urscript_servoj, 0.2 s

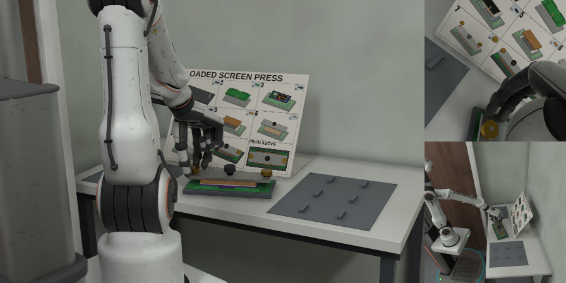R joints -37 -6 131 -42 27 44, 472 272 63, 1 0 -100, 97 25 1, 44, tips 21 34 177, 34 99 178, 9 99 178, -14 57 94, -30 55 84. Torso joints 433. Base. Camera -497 -710 519, 70 66 -27, 68 -73 -3
servoj([-0.6481, -0.1090, 2.2920, -0.7378, 0.4791, 0.7692])
rq_move(172)
set_thumb([0.021, 0.034, 0.177])
set_index([0.034, 0.099, 0.178])
set_middle([0.009, 0.099, 0.178])
set_ring([-0.014, 0.057, 0.094])
set_little([-0.030, 0.055, 0.084])
set_torso([0.433])
set_base([0.000, 0.000, 0.0000])

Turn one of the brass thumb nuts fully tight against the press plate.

servoj([-0.6483, -0.1085, 2.2919, -0.7386, 0.4797, 0.7709])
rq_move(188)
set_thumb([0.021, 0.039, 0.177])
set_index([0.034, 0.094, 0.178])
set_middle([0.009, 0.095, 0.178])
set_ring([-0.014, 0.058, 0.094])
